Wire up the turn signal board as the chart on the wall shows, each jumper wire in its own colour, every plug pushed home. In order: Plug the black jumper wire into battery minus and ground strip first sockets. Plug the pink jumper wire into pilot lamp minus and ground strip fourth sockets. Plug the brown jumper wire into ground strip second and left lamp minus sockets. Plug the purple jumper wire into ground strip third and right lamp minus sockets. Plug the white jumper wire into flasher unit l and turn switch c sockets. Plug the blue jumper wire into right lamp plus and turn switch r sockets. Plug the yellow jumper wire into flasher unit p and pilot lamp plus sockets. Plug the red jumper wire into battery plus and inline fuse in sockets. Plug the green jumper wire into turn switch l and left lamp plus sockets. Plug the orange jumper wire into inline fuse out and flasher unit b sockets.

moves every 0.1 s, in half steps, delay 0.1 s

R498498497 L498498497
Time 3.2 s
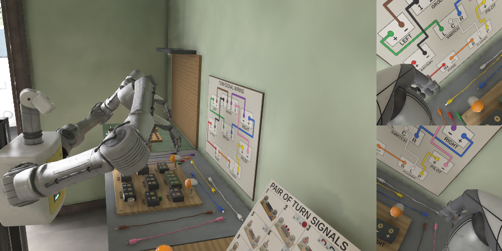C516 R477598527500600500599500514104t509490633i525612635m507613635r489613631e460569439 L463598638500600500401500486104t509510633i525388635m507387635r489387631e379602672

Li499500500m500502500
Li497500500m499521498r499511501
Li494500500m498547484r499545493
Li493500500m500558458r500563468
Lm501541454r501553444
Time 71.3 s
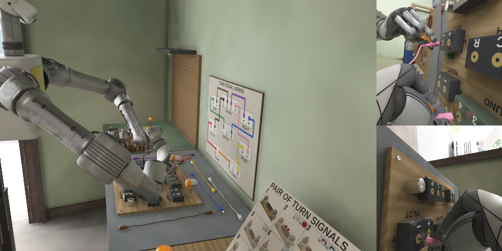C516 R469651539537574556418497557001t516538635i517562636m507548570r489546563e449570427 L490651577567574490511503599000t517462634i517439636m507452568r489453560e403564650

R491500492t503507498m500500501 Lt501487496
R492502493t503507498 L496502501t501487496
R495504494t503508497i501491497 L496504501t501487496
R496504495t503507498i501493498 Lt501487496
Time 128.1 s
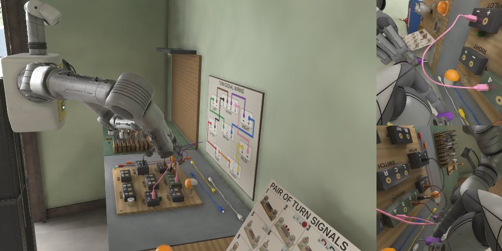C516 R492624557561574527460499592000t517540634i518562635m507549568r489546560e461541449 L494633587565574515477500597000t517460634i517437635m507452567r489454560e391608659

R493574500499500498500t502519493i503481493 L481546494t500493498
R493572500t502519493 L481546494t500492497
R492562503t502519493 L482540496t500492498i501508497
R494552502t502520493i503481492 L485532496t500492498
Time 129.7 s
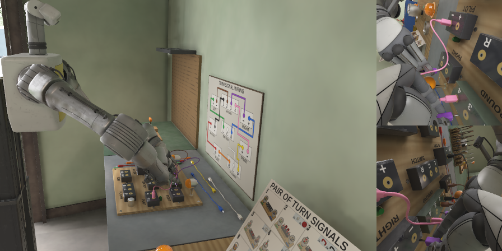C516 R491647557562574527460500592000t517540634i517562635m507549568r489546560e457563450 L489648585565574515477500597000t517461634i517437635m507452567r489454560e384614656

Rt502520492 Lt500492498
R496496501t502520492 Lt500492498
R496498501t502519493i503482493 Lt500492498i501507498
R496502501t502517494i503483494 L497502502497500500500t500493498i501506498m500500501
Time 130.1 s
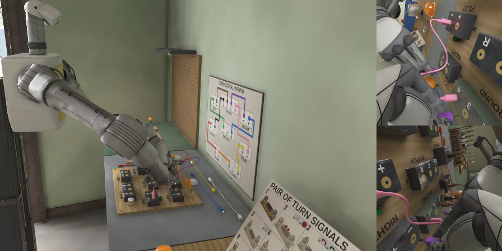C516 R491647557561574527460500592000t517540634i517562635m507549568r489546560e458563450 L489648586565574515477500597000t517461634i517437635m507452567r489454560e384614656

R496508501503500500500t502516494i503484494 L495506504t500493498r500500501
R496508501t501515495i502485495 L495508504497500500500t500494498m500500502
R497508500t501514495i502485495 L496506501497500500500t500494498i500506498r500500502
R498506501t501514495i502486495 L496508501t500495498m500500502
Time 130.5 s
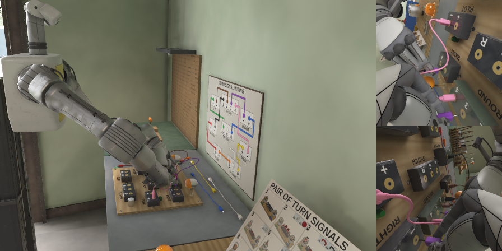C516 R491649557561574527460499592000t517540634i517563636m507549568r489546560e455567449 L488649586565574514477502597000t517461634i517437635m507452569r489454561e383614656

R497508502t501514496 L497510502t500495498i501505498r500501501
R496506501t501514496 Lt500495499r500501501
Rt501514496 L497502500t500495499i501505499
R496500501t501514495 L494502499t500495499m500501501
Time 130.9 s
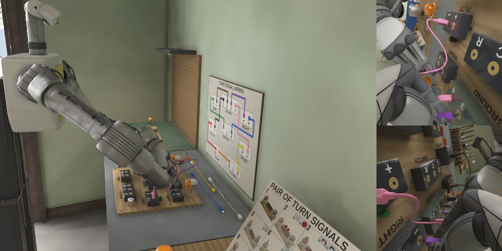C516 R491651557561574527460499592000t517540635i517563636m507549567r489546560e455569449 L488651586565575514477503597001t517461634i518437635m507452570r489455562e382615656

R496502501t501514495 L492502499t500495499
R496502501t501514495 L492502499
R496504501t501514495 L494504499t500493498i501506498
Rt501514495 Lt500492497i501508497m500499499r500500499
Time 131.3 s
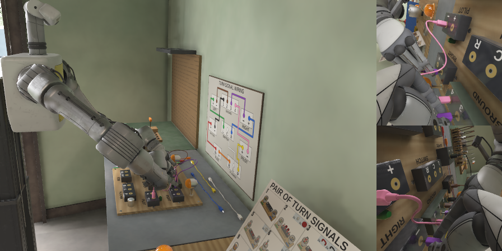C516 R490651557561574528460499592000t517540634i517563636m507549567r489546560e454569449 L487651586565574514477503597000t517461634i517437635m507453571r489455563e381615656

Rt501514495 L498502501t500491497i501509497m500499498r500499499
Rt501514495 Lt500493498i501507498r500499498
Rt501514496 Lt500495499i500504499r500500499
Rt501514496 Lt500494498i501506498
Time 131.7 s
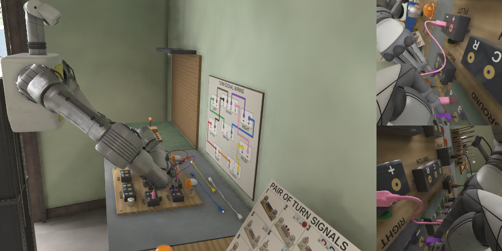C516 R490651557561574528460499592000t517540634i517562635m507549567r489546560e454569449 L487652586565574514477503597000t517461634i517437635m507452569r489454561e381615656

Rt501514496 Lt500492498i501507498
Rt501514495 Lt500491497i501509497
Rt501514495 Lt500490497m500500499r500499500
Rt501514495 Lt501489497i502510497
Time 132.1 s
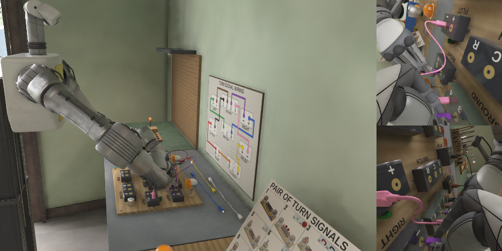C516 R490651557561574528460499592000t517540634i517562635m507549567r489546560e454569449 L487652586565574514477503597000t517461634i517437635m507452569r489454561e381615656

Rt501514495 Lt500493498i501507498r500499499
Rt501514495 Lt500496499i501505499
Rt501514496 Lt500495498m500500501r500501501
Rt501514496 Lt500495498i501506498m500500502r500501502
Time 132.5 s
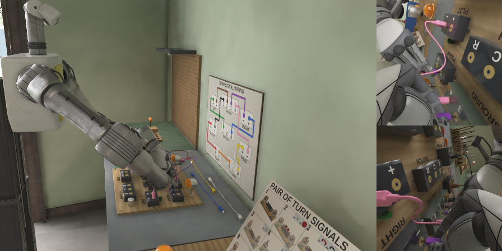C516 R490651557561574528460499592000t517540634i517562635m507549567r489546560e454569449 L487652586565574514477503597000t517461634i517436636m507452568r489453560e381615656

Rt501514496 Lt500493498i501507498
Rt501514495 Lt500495499i501505499
Rt501514495 Lt500495499
Rt502521492i504479492m500500501r500500501 L498500501t500491497i501509497m500501501r500501501
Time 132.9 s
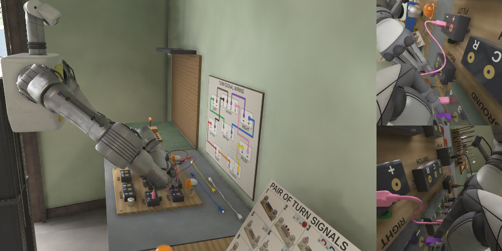C516 R490651557561574528460499592000t517540634i517562635m507549567r489546560e454569449 L487652586565574514477503597000t517461634i517436636m507452570r489454562e381615656

R498504501t504532486i506470485 L498502501t501484495i502516494
R500506500t504534484i506467483 L498506501t502476490i504524489m500500499r499500500
R499508498t504533484 L498508501t503473488i505527487r500499498
R499512498t504533484r500500499 L500512503t503470486i506529486m500499498
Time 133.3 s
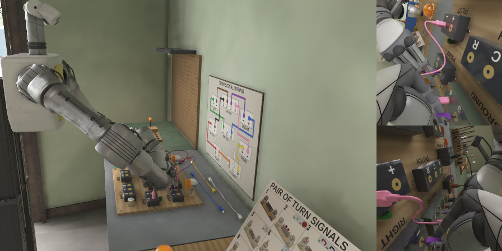C516 R490651557561574528460499592000t517541634i518562635m507549568r489546561e454570449 L487652586566574513477503597000t517460634i518438635m507452570r489455563e381616655

R500516500t504533484m500500499 L501516504t503469485i505530484
R501516502t504533484 L502518503500500500500t503470485
R500520500t504533484 L502520503t503470486m500500499r500499499
R502524499t504533484 L502522503t503470486
